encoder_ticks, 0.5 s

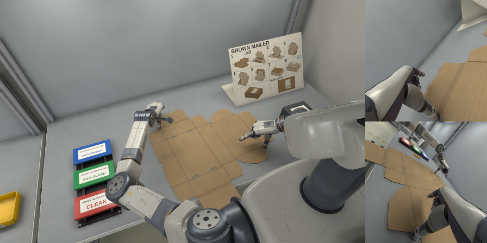R joints 8 43 -14 122 71 -65 -28, 447 -163 26, 12 21 -97, 48 84 24, 69, tips 18 -10 124, 15 106 124, 6 43 75, -10 40 66, -21 39 59. L joints 59 34 -59 67 66 -35 -5, 752 184 30, 27 -15 -95, -83 46 -31, 71, tips 15 12 123, 15 -106 124, 6 -43 75, -10 -40 66, -21 -38 60. Torso joints 612. Base. Camera -62 303 868, 65 -18 -74, -33 -94 -5
2142,2536,1888,3434,2852,1303,1732,69,18,-10,124,15,106,124,6,43,75,-10,40,66,-21,39,59,2714,2432,1377,2810,2798,1647,1990,71,15,12,123,15,-106,124,6,-43,75,-10,-40,66,-21,-38,60,612,0,0,2048

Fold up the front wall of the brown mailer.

2205,2496,1868,3357,2803,1316,1758,56,10,-7,124,16,106,124,6,43,75,-10,40,66,-21,38,60,2668,2563,1379,2937,2928,1627,1879,77,13,17,121,16,-106,124,6,-43,75,-10,-40,66,-21,-39,60,611,0,0,2048
